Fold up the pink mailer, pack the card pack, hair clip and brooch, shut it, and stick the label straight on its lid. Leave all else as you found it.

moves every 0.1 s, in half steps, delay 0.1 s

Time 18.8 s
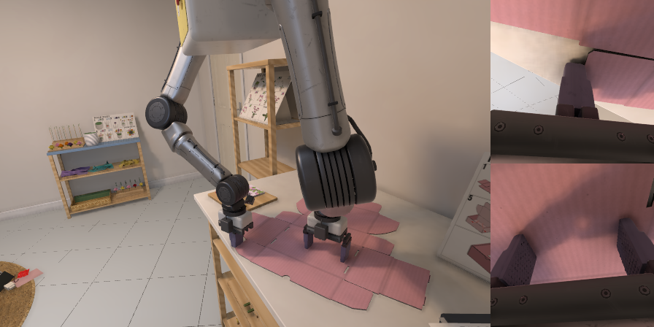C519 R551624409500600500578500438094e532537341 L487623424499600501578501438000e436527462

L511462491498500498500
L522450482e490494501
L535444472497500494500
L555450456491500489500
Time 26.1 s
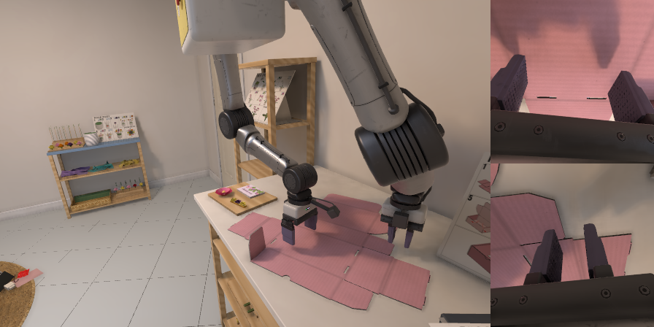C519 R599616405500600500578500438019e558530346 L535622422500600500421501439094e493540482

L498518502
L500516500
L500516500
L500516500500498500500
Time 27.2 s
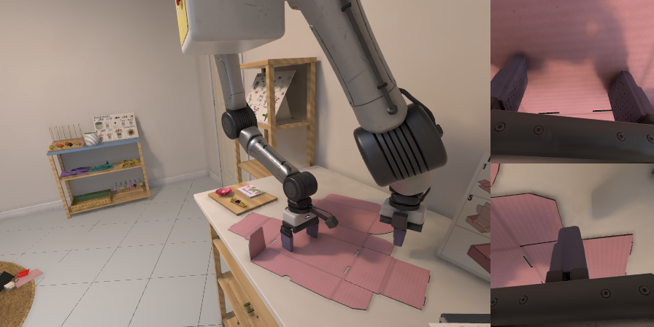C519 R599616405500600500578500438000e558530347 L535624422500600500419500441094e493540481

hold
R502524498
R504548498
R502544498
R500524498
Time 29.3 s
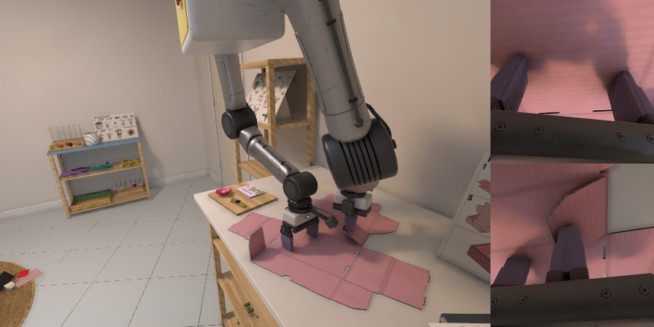C519 R572619427500600500578500438000e545536360 L535624422500600500419500441094e493540481

R498474498
R505424491
R513406473
R517416456
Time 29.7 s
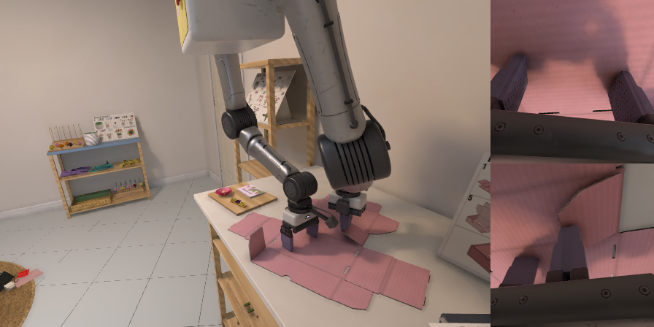C519 R572611427500600500578500438000e546536352 L535624422500600500419500441094e493540481

R522450428
R525484406
R522502392e506476412
R512508391e502472412
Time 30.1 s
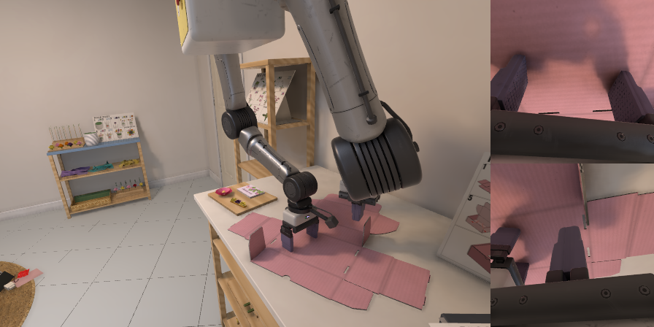C519 R576602411500600500578500438000e548532335 L535624422500600500419500441094e493540481

R500512393
R486514396
R473518398
R467520400
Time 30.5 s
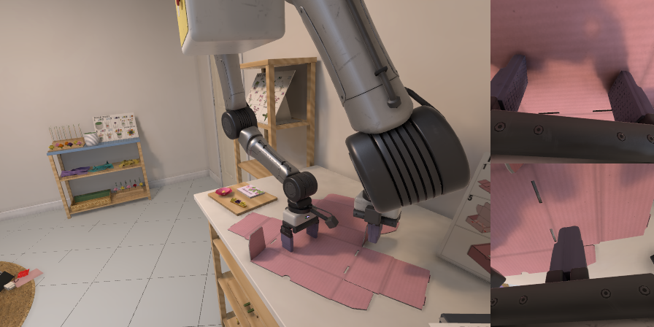C519 R575605388500600500578500438000e544525317 L535624422500600500419500441094e493540481

R463520399
R467524404
R473544420
R479560439
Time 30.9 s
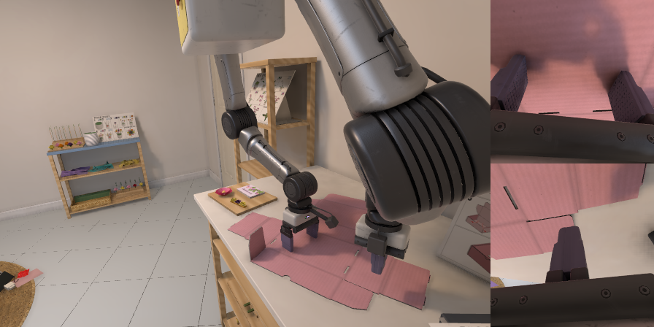C519 R568610367500600500578500438000e538519305 L535624422500600500419500441094e493540481

R488542466
hold
R502500498
hold
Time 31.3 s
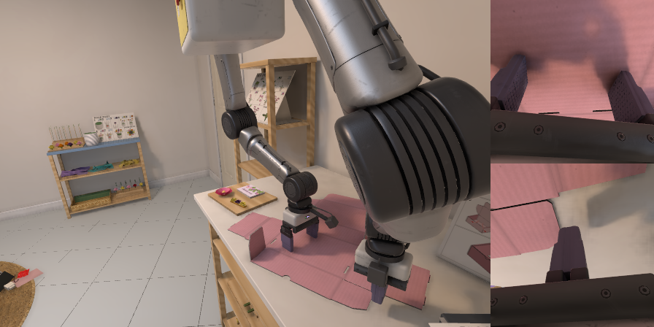C519 R566617362500600500578500438000e537519305 L535624422500600500419500441094e493540481

R500502498
R500520500
R500536498
R500534500
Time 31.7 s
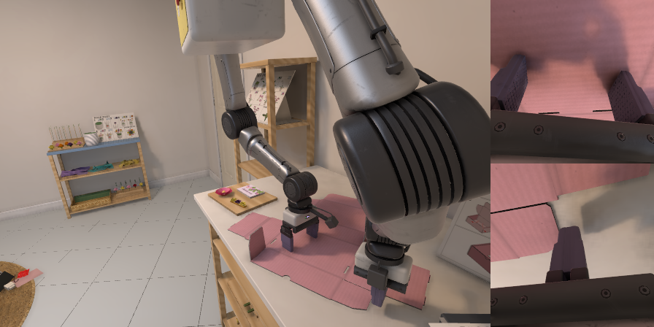C519 R566622362500600500578500438000e536521307 L535624422500600500419500441094e493540481

R500522498
R494512503
R487502509
R489492507
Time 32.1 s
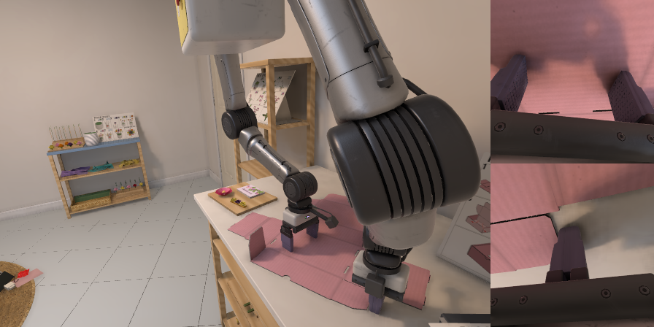C519 R564625363500600500578500438000e535523310 L535624422500600500419500441094e493540481

R494482503
R491472505
R487462509
R478452518
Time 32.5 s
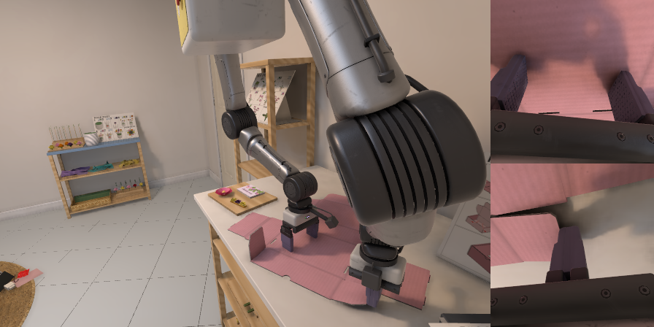C519 R563619363501600500578499438000e535521306 L535624422500600500419500441094e493540481

R465446528
R443452544502500502500
R425466558
R414498567
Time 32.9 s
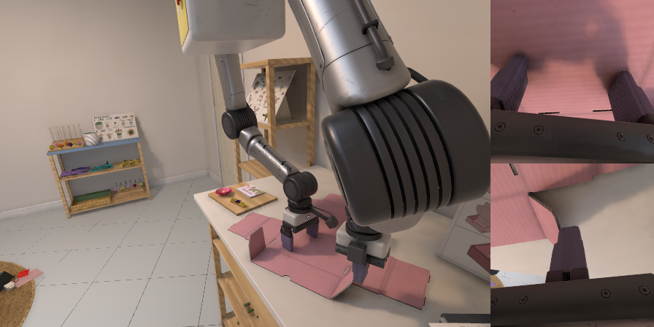C519 R554607371501600499578499438000e531520304 L535624422500600500419500441094e493540481

R414532567
R431554557e466540555
R449560539e476532552
R471554521
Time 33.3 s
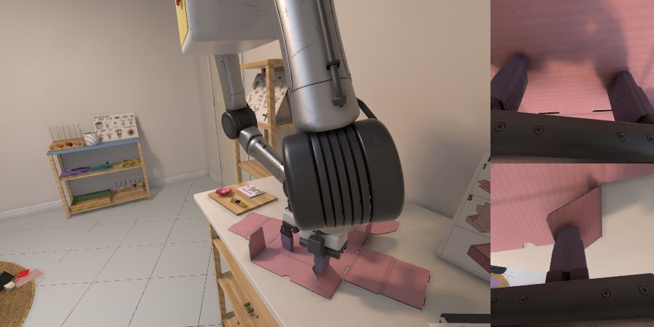C519 R539617383500600500578500438000e523528315 L535624422500600500419500441094e493540481

R485530508
R496476498
R497428488
R494426465
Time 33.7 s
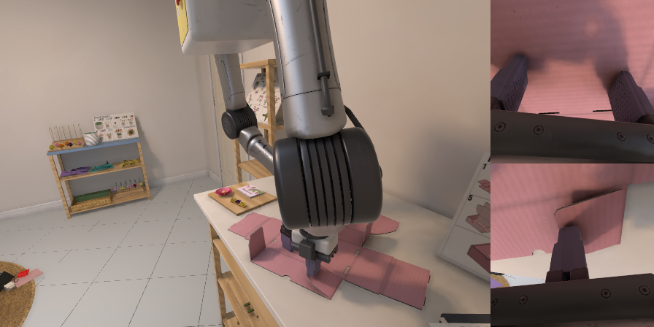C519 R537614384500600500578500438000e522528314 L535624422500600500419500441094e493540481

R488450442
R487488420
R492520413
R516548425
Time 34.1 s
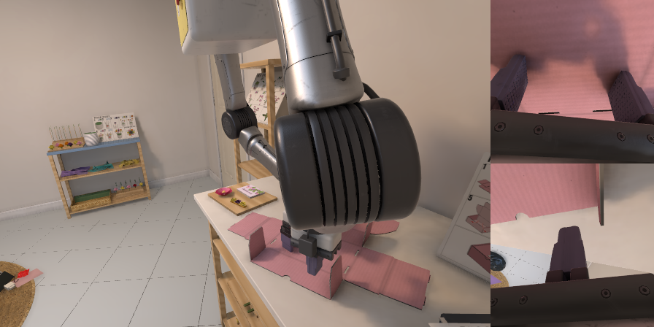C519 R534610369500600500578500438000e521519301 L535624422500600500419500441094e493540481

R540558450
R540544484
R521520508
R510494515
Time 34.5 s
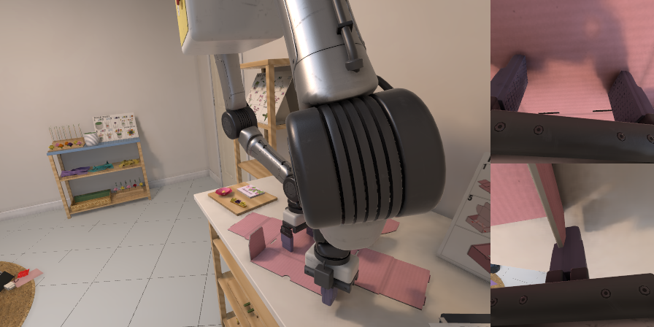C519 R541619364500600500578500438000e524520303 L535624422500600500419500441094e493540481

R507474507
R513466510
R515466514
R518466520
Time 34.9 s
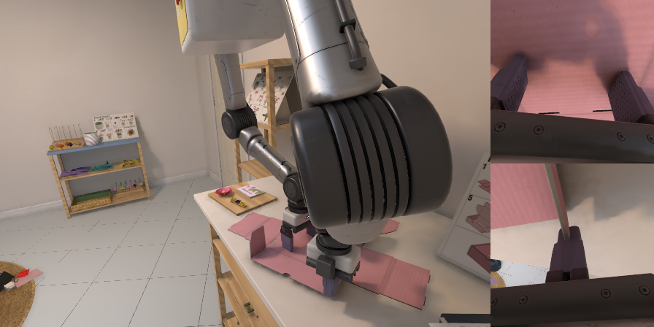C519 R542613366499600500578500438000e525519302 L535624422500600500419500441094e493540481

R521466525
R527468531
R530470536e523508511
R534476540 Le508500497
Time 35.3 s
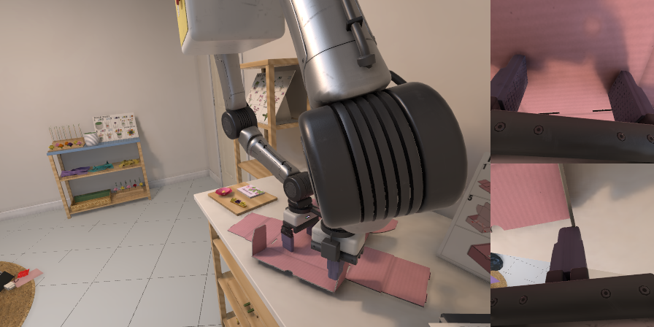C519 R546606371499600499578500438000e528519303 L536624422500600500420500440094e493540481

R537482544
R539492549
R539502547
R537514544
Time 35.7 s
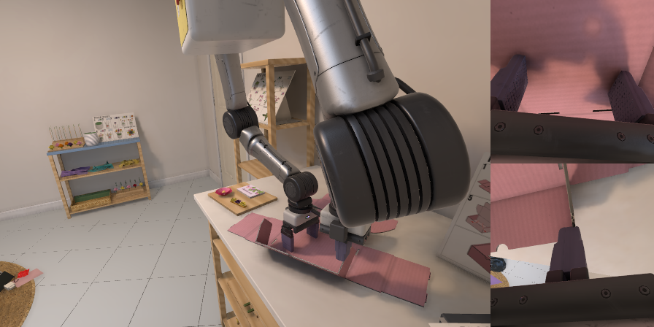C519 R554603380500600500578500438000e533523309 L536624422500600500420500440094e494540482

R532518540
R517498526
R503476512
R502476504
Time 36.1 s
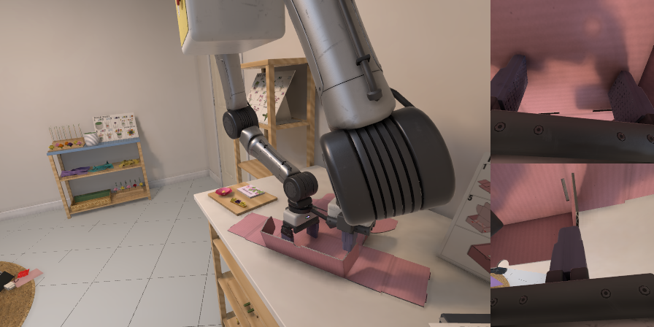C519 R558601387500600500578500438000e535526314 L536624422500600500420500440094e494540482

R502490500
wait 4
R498500498
hold
hold
hold
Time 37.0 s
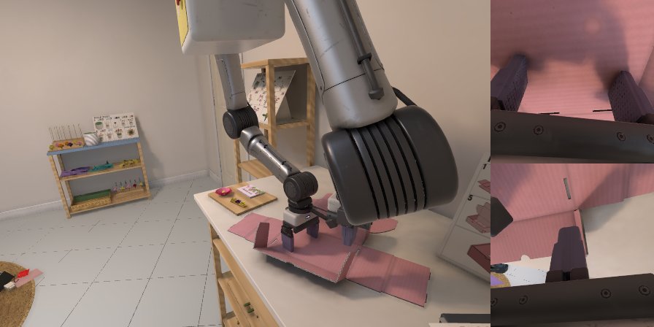C519 R558600387500600500578500438000e535526313 L536624422500600500420500440094e494540482

R487508545500500500540 L498462504500494500500
R476518588500500500540 L497408510500486500500
R472542608500500500540 L500386536500480500500
R476566586500500500540 L507400561500480500500
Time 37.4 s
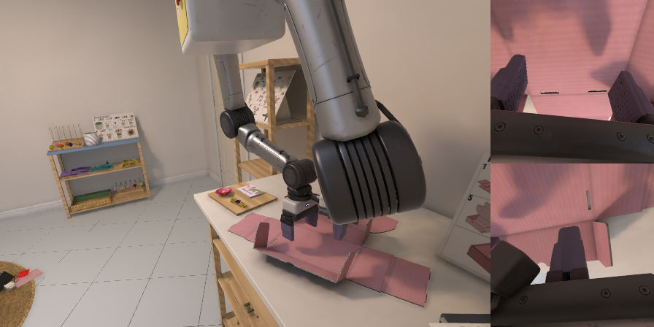C519 R554605401500600500578500438000e534533326 L535609425500600500425500434094e489539489

R484588553500500500540 L512438588500480500500
R491598527500500500540 L513480614502480500500
R495572511500500500540 L514510624502482500500
R498536504500500500540 L516520612500486500500
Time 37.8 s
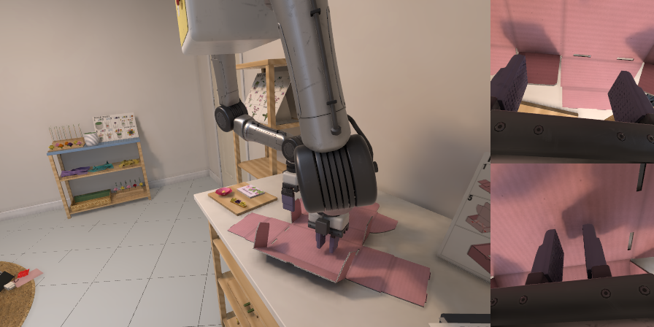C519 R551623409499600500578500438034e531537341 L538602448500600500435500424094e484535506

R502518498500500498540 L511514568500492500500
R502516498500500498540 L504506523500496500500
R503518494500500500540
R498518498500500502534 L500500500
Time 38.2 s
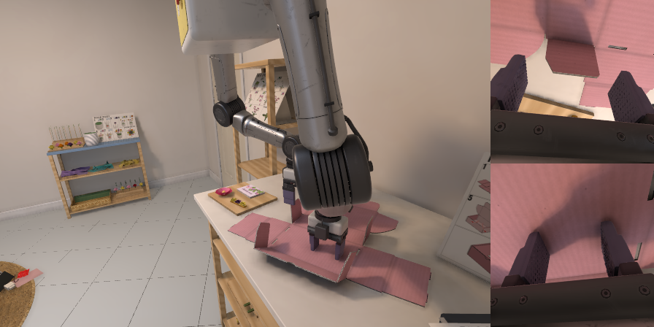C519 R552624410500600500578500438064e531537342 L539604456500600500438500422094e483533511

hold
R505518492500500500500
hold
hold
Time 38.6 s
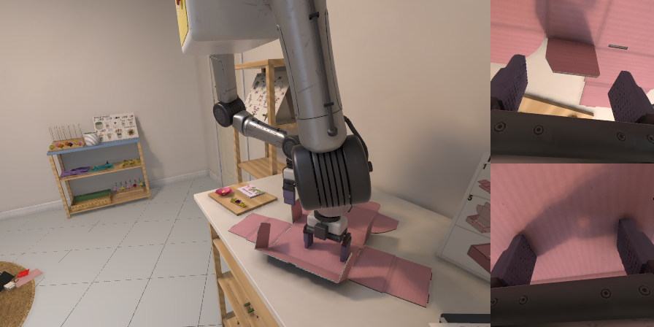C519 R551624410500600500578500438093e531538342 L539604456500600500438500422094e483533511

hold
L500532500500496500500
L500564500500494500500
L498576500e513510475
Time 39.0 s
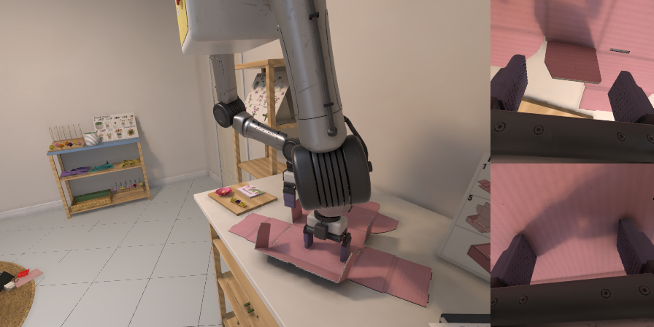C519 R551624410500600500578500438093e531538342 L539611456500600500440500420094e484534508

L498570498
L493544491
L486512482
L485488486
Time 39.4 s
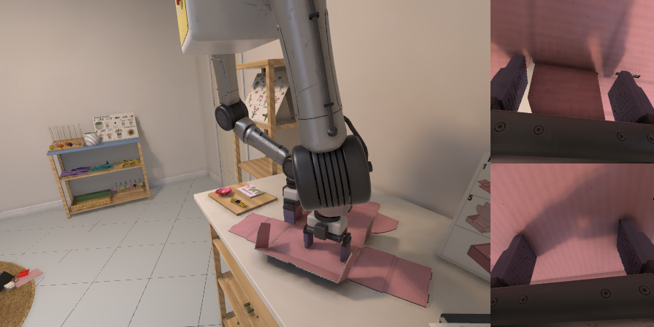C519 R551624410500600500578500438093e531538342 L538620454500600500440500420094e485536504

L491476491500498500500
L491472487498494502500
L490470481498488502500
L489466475496484504500
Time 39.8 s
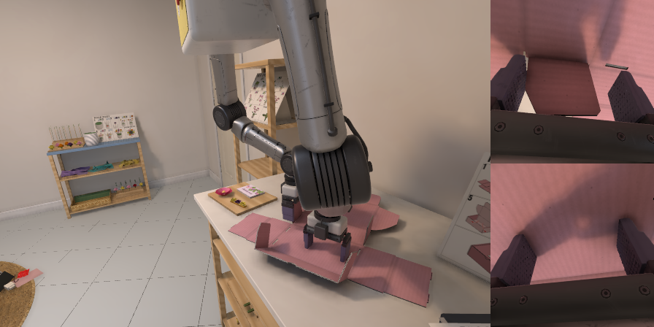C519 R551624410500600500578500438093e531538342 L537615452500600500444500417094e483536504

L487466470496480504500
L485468468496480504500
L484470466496480504500
L480476464496482504500
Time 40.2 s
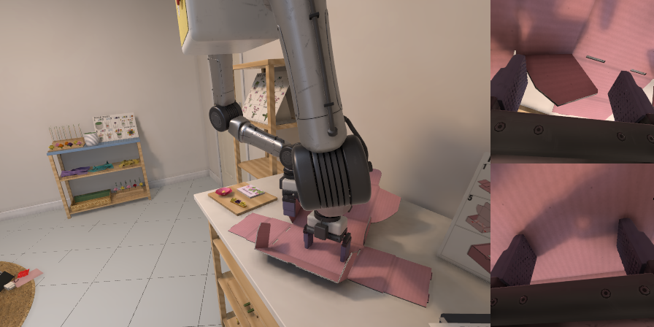C519 R551624410500600500578500438093e531538342 L535608447499600498456497410094e479536501

L478482461496484504500
L474488463
L474492465
L472498465
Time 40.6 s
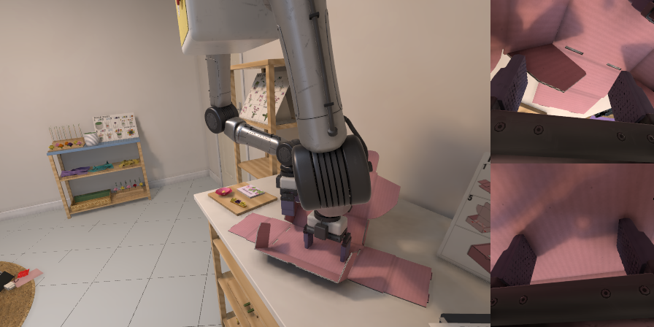C519 R551624410500600500578500438093e531538342 L531604440498600497463496407094e476537497

L472502465
L472506465
L473510469
L480516478
